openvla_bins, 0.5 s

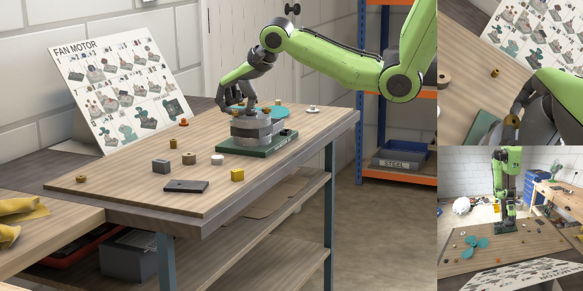R 42 -70 1586, 4 96 29, -84 -13 53, 8, tips 17 31 106, 18 63 109, 7 44 64, -10 42 56. Base. Camera 491, -4 -96 -29

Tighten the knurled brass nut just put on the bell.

128 128 128 128 128 128 31 123 123 129 132 136 130 128 128 131 128 127 130 128 128 128
